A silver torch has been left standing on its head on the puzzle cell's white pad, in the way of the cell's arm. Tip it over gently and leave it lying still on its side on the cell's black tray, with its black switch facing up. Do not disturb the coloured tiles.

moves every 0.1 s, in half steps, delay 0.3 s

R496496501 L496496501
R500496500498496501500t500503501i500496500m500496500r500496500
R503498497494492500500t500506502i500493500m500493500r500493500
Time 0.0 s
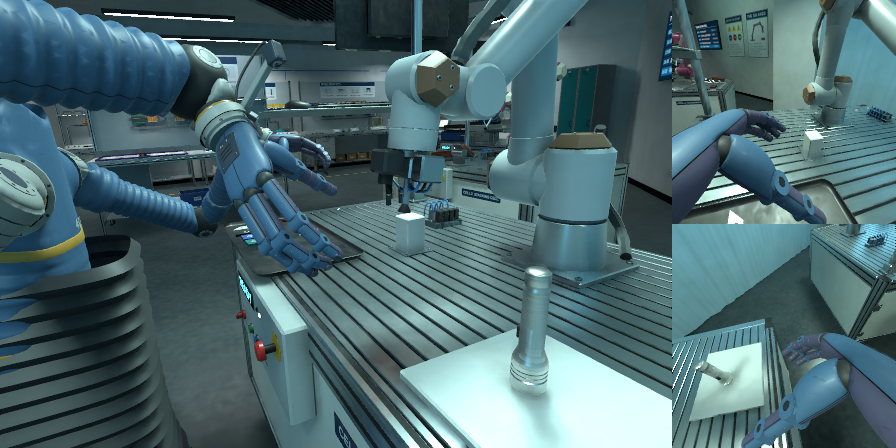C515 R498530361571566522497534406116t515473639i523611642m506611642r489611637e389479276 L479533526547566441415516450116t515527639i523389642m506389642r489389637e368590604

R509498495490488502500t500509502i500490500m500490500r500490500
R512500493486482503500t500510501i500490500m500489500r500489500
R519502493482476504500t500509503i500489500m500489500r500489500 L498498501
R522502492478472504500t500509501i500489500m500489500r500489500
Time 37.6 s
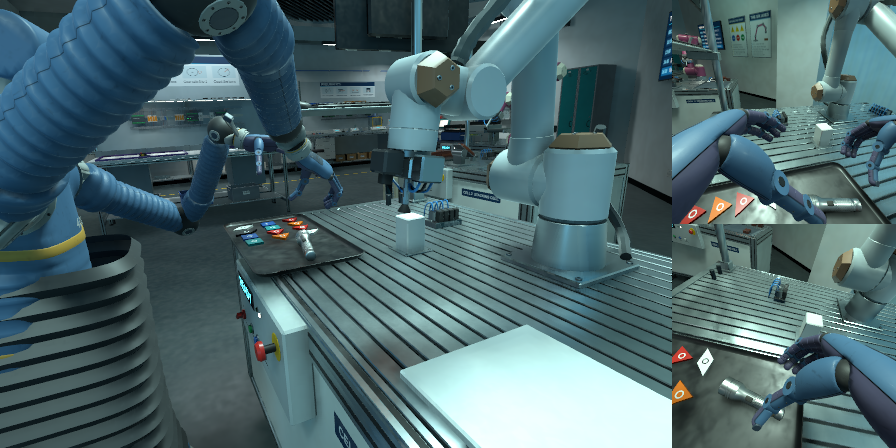C515 R482551501474587542596520519079t515494642i523589642m506589642r490590637e469464355 L458533539547566441415516450116t515527639i523389642m506389642r489388637e346590615

hold
hold
hold
hold
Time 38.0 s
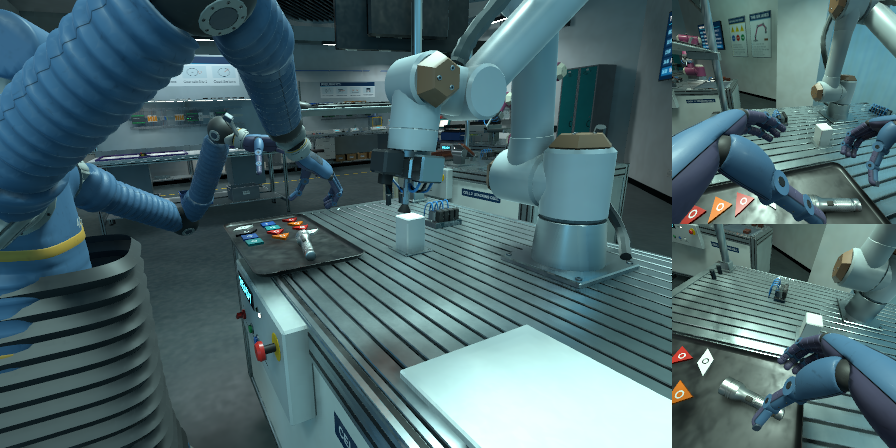C515 R482551501474587542596520519079t515494642i523589642m506589642r490590637e469464355 L458533539547566441415516450116t515527639i523389642m506389642r489388637e346590615

done
